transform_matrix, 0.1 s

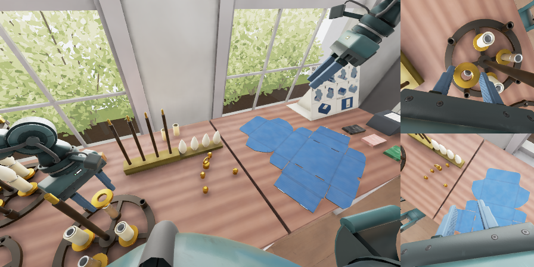R 459 -430 350, 24 34 -91, 82 -58 -1, 42. L 351 204 128, -15 -21 -97, -82 57 0, 51. Base. Camera 112 -17 515, 74 -16 -66, -21 -98 0
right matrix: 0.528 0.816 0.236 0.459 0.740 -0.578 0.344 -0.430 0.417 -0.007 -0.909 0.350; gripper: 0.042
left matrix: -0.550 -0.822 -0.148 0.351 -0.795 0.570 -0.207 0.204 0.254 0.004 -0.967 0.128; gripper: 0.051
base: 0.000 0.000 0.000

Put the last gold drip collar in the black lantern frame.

right matrix: 0.528 0.816 0.236 0.459 0.740 -0.578 0.344 -0.430 0.417 -0.008 -0.909 0.349
left matrix: -0.565 -0.811 -0.152 0.349 -0.783 0.586 -0.211 0.204 0.260 0.000 -0.966 0.118; gripper: 0.046
